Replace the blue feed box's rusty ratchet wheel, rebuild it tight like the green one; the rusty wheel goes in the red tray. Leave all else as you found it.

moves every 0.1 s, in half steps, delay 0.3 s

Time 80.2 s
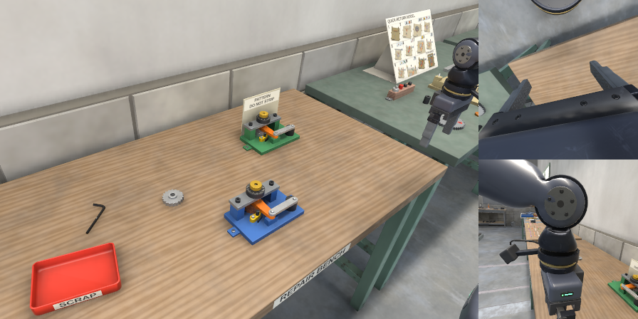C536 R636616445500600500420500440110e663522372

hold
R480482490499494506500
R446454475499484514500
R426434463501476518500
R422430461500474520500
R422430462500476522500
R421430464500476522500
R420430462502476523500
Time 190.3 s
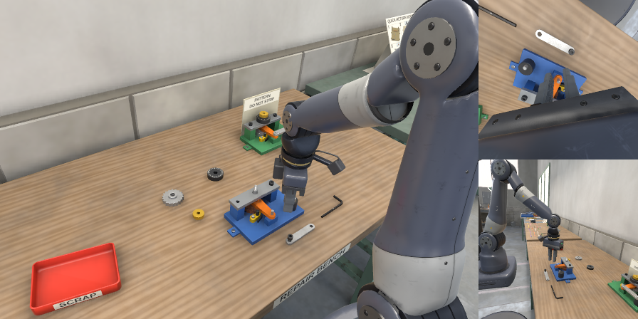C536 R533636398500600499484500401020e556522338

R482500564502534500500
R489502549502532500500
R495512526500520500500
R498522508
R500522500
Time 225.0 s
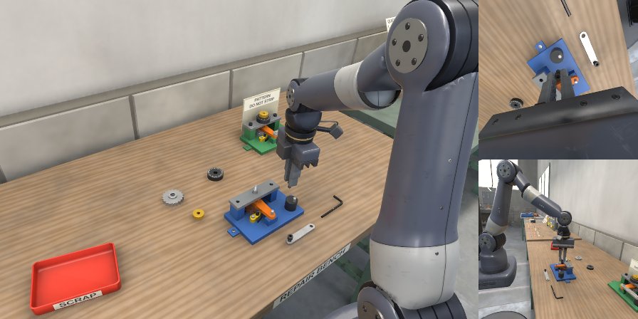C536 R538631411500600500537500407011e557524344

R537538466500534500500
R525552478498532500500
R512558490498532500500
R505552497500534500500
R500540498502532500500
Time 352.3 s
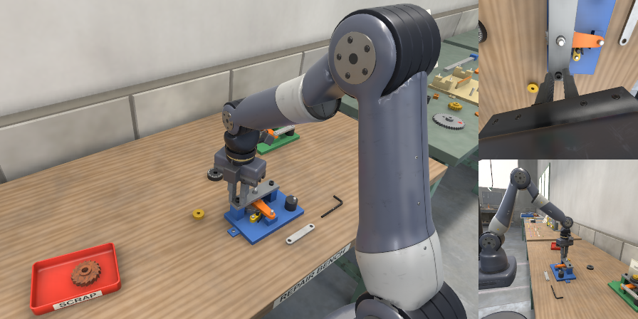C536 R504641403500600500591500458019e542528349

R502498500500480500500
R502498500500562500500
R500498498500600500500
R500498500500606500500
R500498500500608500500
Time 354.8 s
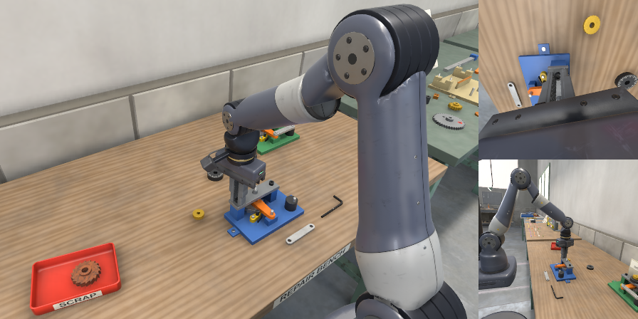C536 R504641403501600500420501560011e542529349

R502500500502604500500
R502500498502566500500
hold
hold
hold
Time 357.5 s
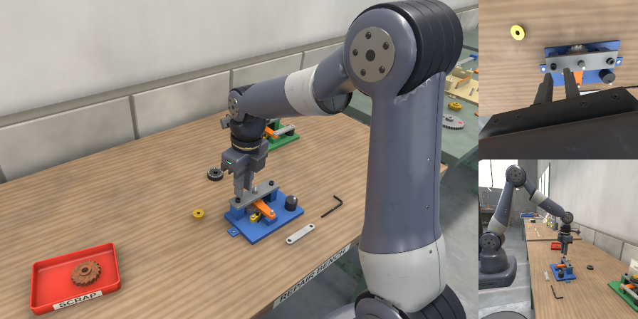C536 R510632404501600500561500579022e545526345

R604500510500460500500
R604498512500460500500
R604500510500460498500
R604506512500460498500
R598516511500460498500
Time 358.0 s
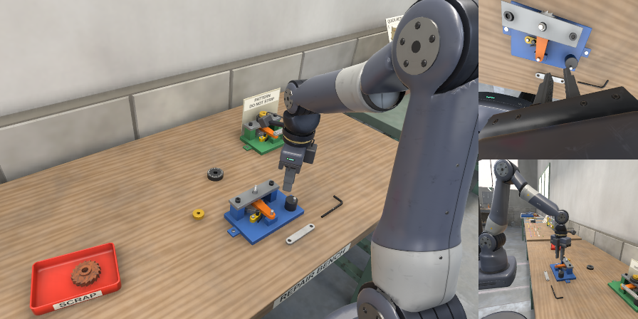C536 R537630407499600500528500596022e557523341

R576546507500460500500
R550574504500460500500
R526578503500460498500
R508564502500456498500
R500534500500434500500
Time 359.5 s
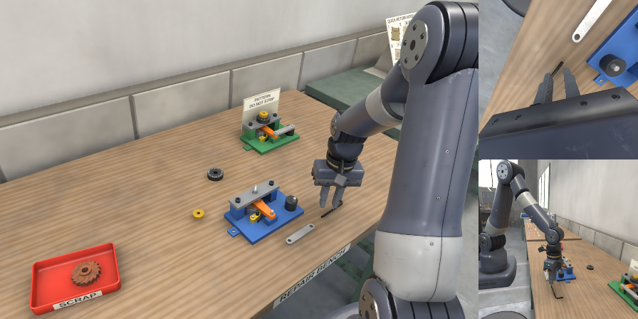C536 R563649411500600500401500488022e565527353

R500500500500396500500
R500498500500396500500
R500498500500396500500
R500500498500398500500
R500500498500396500500
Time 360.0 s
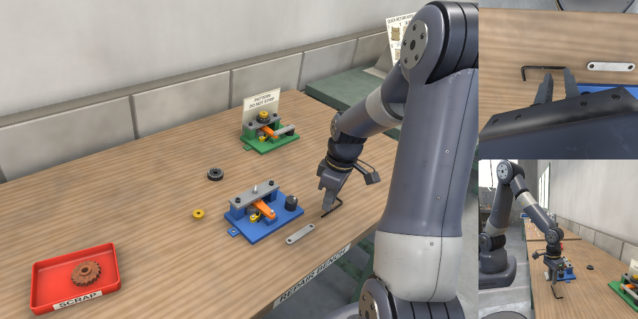C536 R563649411500600500456500410022e565527353

R500500500500396500500
R502498500500402500500
R502498500500440500500
R500500498500478500500
hold
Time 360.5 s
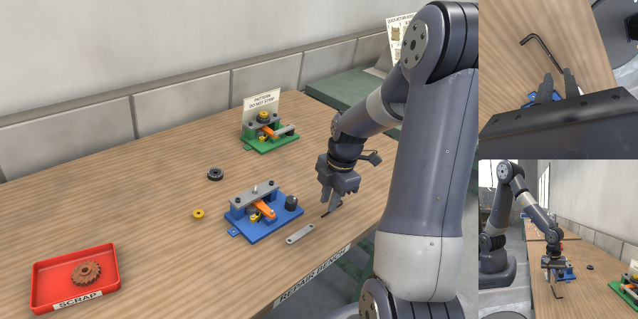C536 R563649411500600500548500413022e565527353

hold
R500498500
hold
R502512500
R502536500
R502544498500498500500
R502530500
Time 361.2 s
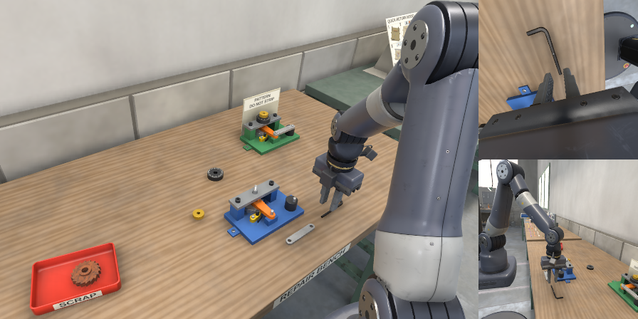C536 R563649411500600500563500423022e565527353

R500516500
R500510500
R500506500
hold
R500502498500500500478
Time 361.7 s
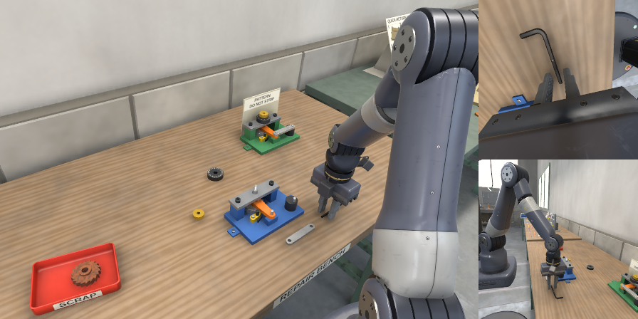C536 R564657411500600500564500423022e565530359

hold
hold
R500502500
hold
hold
hold
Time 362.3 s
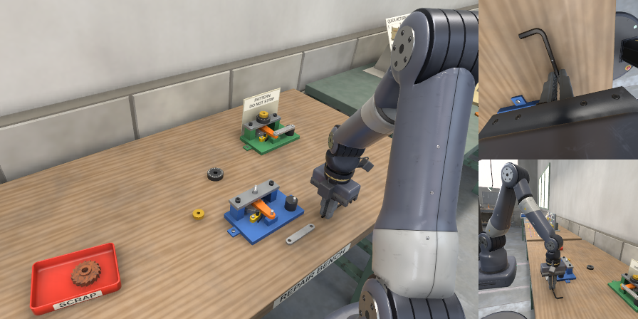C536 R564657411500600500564500423006e565530360

hold
R500478500
R500458500500508500500
R500464500500546500500
R500486500500588500500
R500498500500608500500
R500500498500610500500
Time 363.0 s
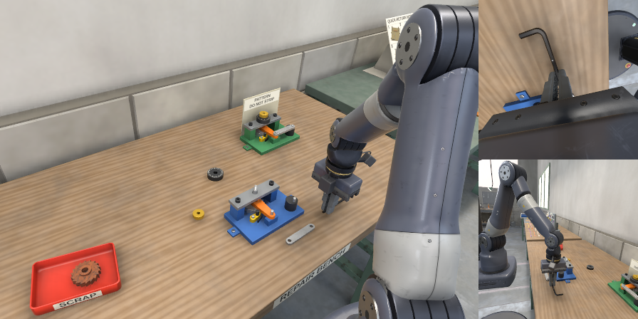C536 R564652411500600500559500419005e565529357

R500500498500610500500
R500500500500610500500
R500500500500612500500
R500500500500610500500
R500498498500610500500
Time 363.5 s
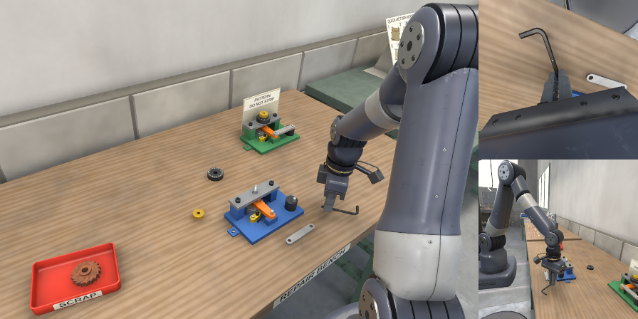C536 R564651411500600500464500407005e565528355

R500496500502602500500
R498482508515566497500
R495468515530528494500
R490460519536510493500
R490462520536506495500
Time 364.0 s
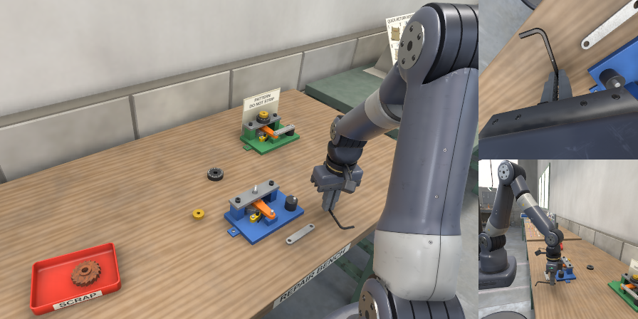C536 R564651411501600502402501478005e565528355

R488464522537504499500
R488464522536504501500
R488464520536506505500
R486466522537506509500
R484466521536506513500
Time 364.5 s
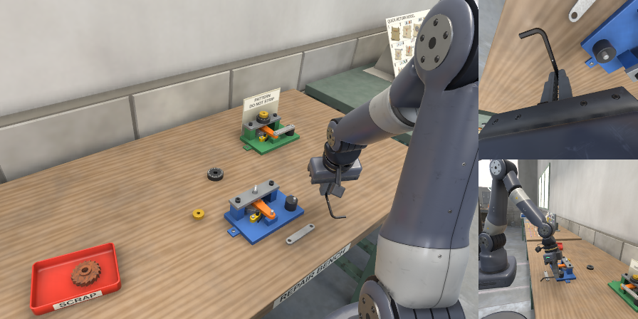C536 R561641417505594534401509490005e563523342

R484468519531504516500
R489476516524502515500
R492484511516502511500
R492488509513502509500
R494488509513502509500
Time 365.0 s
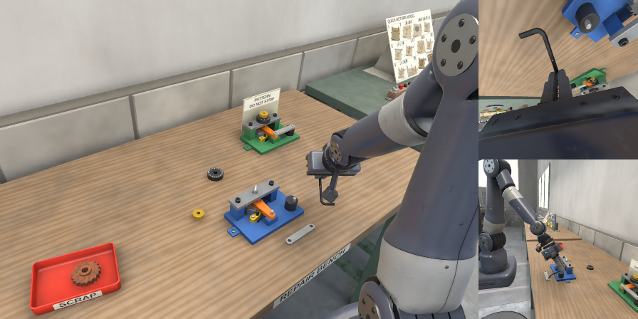C536 R556632422498579561400500496005e563520333

R492486511514502513500
R485480513517500519500
R482478517519498526500
R479480516518498532500
R481480517518498534500
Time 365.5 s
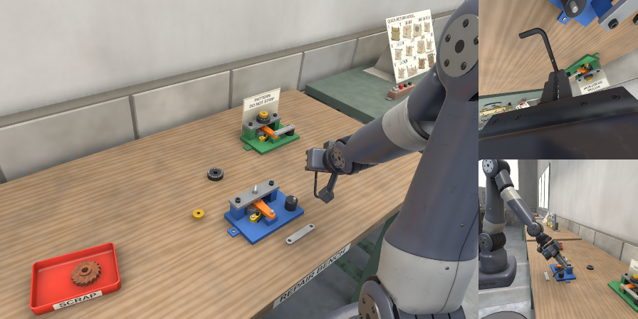C536 R554629425493571570400491498005e564520331

R481482517514496535500
R481484515511494537500
R481488515507494536500
R481490515505494536500
R481492513503492535500
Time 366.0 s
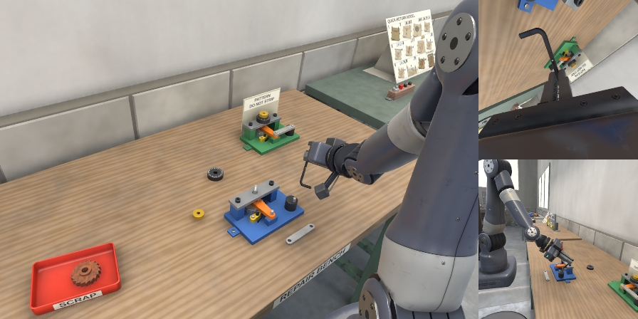C536 R548623430470552580409460492005e565521335

R484494511501490535500
R484496511499488535500
R484496511497488536500
R482498509495486536500
R482500509494484533500
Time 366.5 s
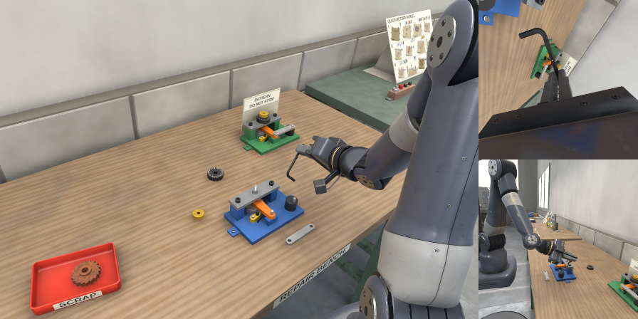C536 R543621433449537578428433484005e568524346

R484502507494484533500
R486502508494484531500
R486502508492482531500
R487502506490480531500
R485504503490478529500
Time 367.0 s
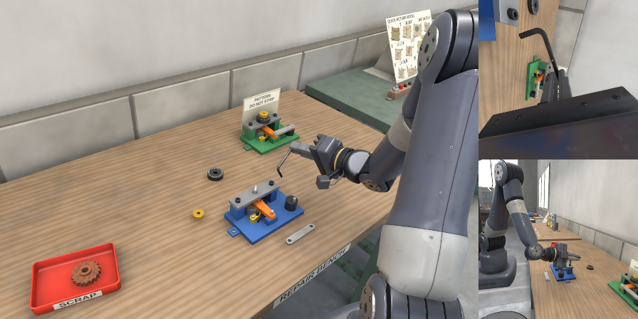C536 R539621435430521568455412481005e573530359

R485506503490478529500
R487510506491478527500
R489514504492480523500
R496520501495488513500
R498522498
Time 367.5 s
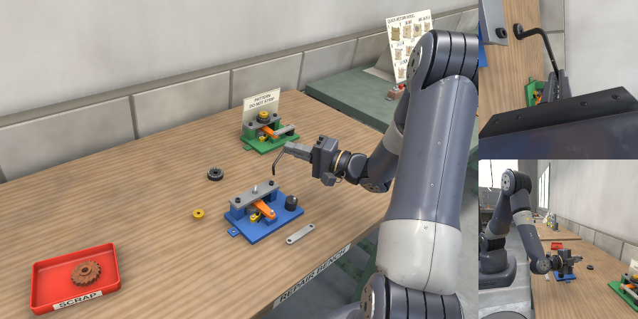C536 R535622437414505551485402485005e578540372

R500512498
hold
hold
hold
hold
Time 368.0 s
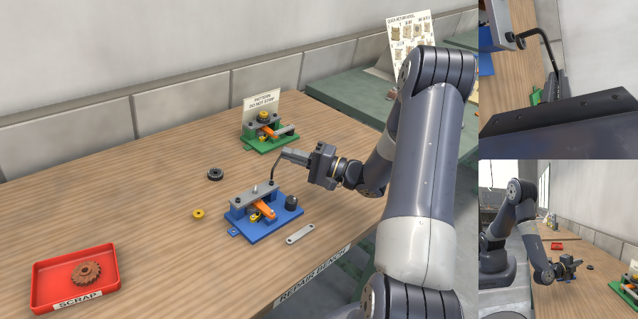C536 R534627437410500544494401487005e580548380

hold
R498498500
hold
R498500498
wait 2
R502506498
R504512499
R504510499
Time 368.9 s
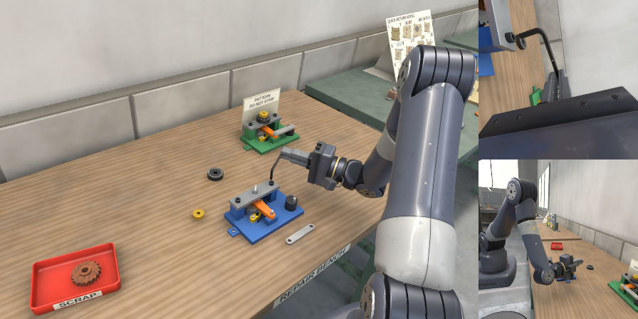C536 R533627437410500544494401487005e580548380

R502506498
R500508500493500503500
R500512500487500506500
R502514502484500507500
R502512502484500507500
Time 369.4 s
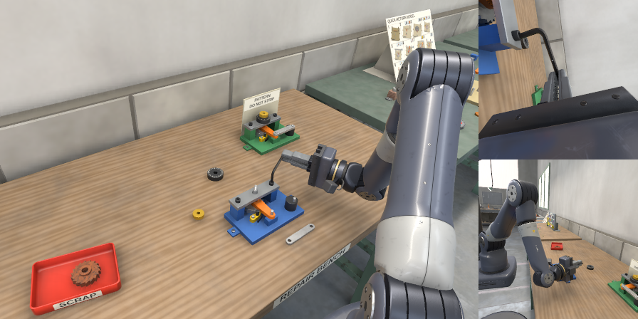C536 R534629437410500544494401488005e581550382

R502508502
R500502500498500502500
hold
hold
R500500498
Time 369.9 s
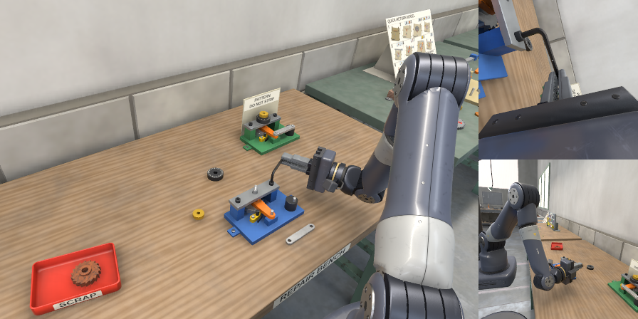C536 R534632438410500544499400499005e581552384

R500502498500502500500
R507502495500512500500
R514500490500524500500
R517500487500530500500
R517500487500530500500
R515500487500528500500
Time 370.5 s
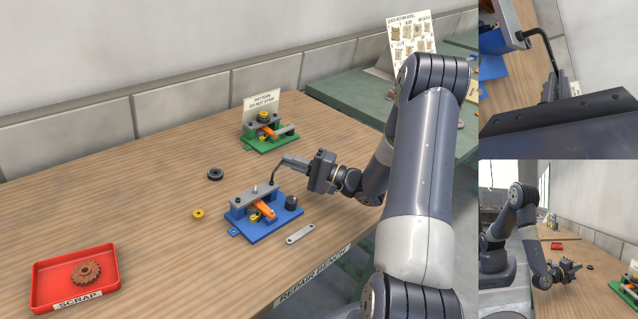C536 R535633437413500550500400499005e581552383

R515500485500528500500
R516500483498530500500
R514500480498530500500
R514500480500528500500
R512500480500528500500
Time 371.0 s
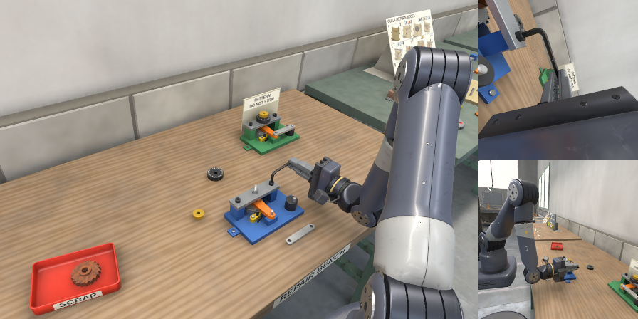C536 R540633434431500572500400499005e579549381

R512500478498528500500
R511500476498530500500
R511500476500530500500
R509500475500528500500
R508500481500516500500
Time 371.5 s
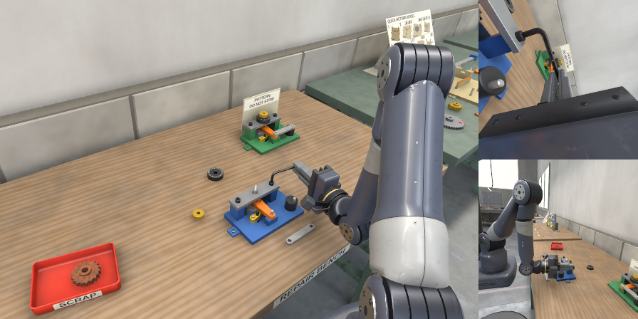C536 R543633430454500589499400500005e572548381

R504500489
hold
hold
R500500502499490504500
R498500508499484506500
R498496508498486508500
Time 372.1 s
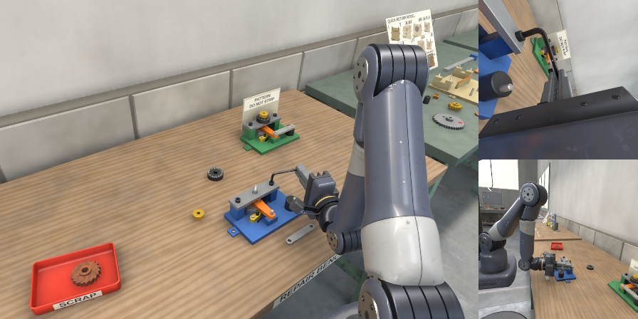C536 R544633427469500595499400500005e563549382

R501488504499494506500
R500472500500500500500
R493458495503500493500
R467460479506492489500
R439470466508484489500
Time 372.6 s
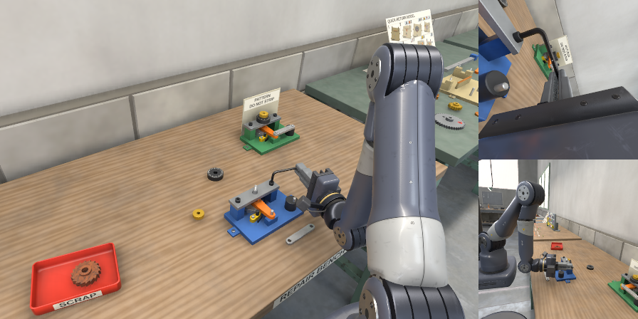C536 R544632429461500592503400501005e568548381

R426480459508482489500
R423488457506480489500
R423498455506480489500
R429506458504480491500
R456516475503488494500
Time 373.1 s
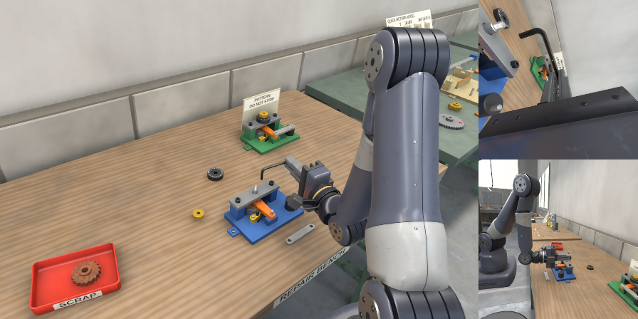C536 R533623422453499588495400496005e561539373

R485522491
R500516500500498500500
R502506500
hold
hold
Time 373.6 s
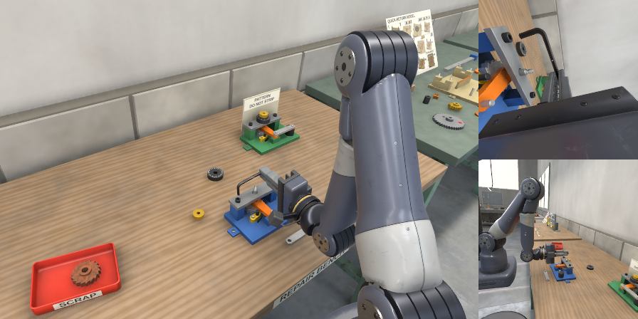C536 R519626414442499582488401491005e551542375

R500506500498500500500
R500512500496498497500
R500510500
R500506500
R500508500495500507500
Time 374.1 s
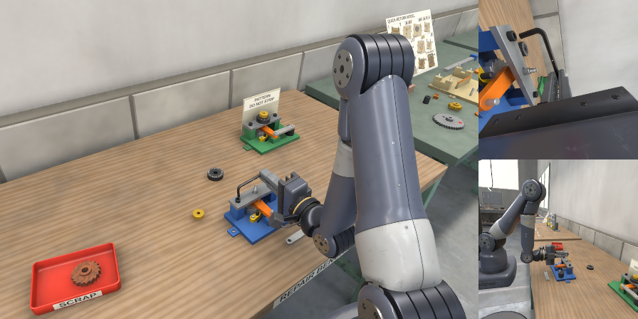C536 R519628414442500581488401492005e551543376

R502512500491500513500
R506514501491500515500
R506512501491500515500
R504508501494500509500
hold
